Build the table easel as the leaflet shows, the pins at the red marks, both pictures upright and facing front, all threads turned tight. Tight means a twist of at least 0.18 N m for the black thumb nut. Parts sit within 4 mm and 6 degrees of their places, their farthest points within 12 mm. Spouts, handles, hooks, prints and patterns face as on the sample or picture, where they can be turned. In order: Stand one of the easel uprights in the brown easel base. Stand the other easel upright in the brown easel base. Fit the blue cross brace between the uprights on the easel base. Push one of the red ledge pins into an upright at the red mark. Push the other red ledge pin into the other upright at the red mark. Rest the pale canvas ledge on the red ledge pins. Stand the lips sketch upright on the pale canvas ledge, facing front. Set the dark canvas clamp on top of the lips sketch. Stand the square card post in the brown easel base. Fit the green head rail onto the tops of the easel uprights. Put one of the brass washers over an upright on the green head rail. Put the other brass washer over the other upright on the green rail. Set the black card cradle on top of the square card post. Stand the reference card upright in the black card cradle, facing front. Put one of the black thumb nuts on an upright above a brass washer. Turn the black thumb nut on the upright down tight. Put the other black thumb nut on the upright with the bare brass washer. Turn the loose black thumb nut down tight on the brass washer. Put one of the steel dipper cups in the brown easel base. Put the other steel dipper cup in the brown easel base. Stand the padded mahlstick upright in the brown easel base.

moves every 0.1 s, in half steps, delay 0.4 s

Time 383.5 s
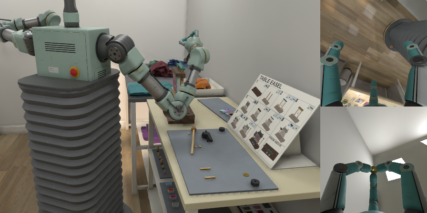C520 R540535629481473595443425467015t500485632i514508632m486508632e522608545 L349574650500600499595500467142t500582646i572459646m428459646e285531627

R453522530457448440500
R466530529451458438500
R477536527444468438500
R487542525440478436500
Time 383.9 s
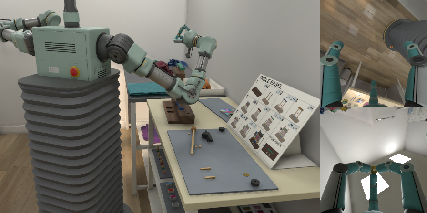C520 R526533637440493580440439449015t500485632i514508632m486508632e536590551 L349574650500600499595500467142t500582646i572459646m428459646e285531627

R495546522438488435500
R506548520438498433500
R513550517438508433500
R520550516438518433500
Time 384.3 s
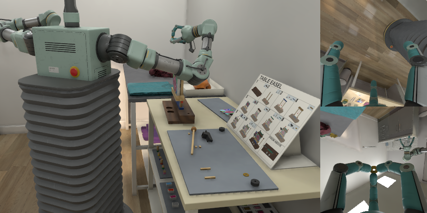C520 R519539641425534557435446447015t500485632i514508632m486508632e545566559 L349574650500600499595500467142t500582646i572459646m428459646e285531627

R526552512439530434500
R530556507442540435500e477418543
R532560501450546440500e480428532
R532560494458548446500
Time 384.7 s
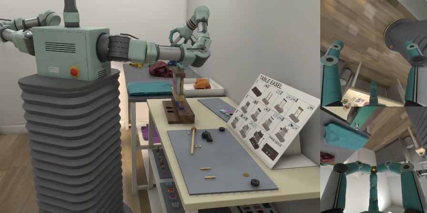C520 R520548645443574535419456461015t500485632i514508632m486508632e546547569 L349574650500600499595500467142t500582646i572459646m428459646e285531627

R525548491470540457500
R518536491481530470500
R510520494490518485500
R504508495
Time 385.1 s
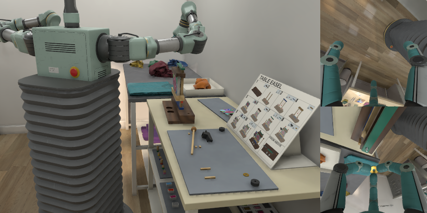C520 R525558646478597512403479490015t500485632i514508632m486508632e543534576 L349574650500600499595500467142t500582646i572459646m428459646e285532627

hold
hold
hold
hold
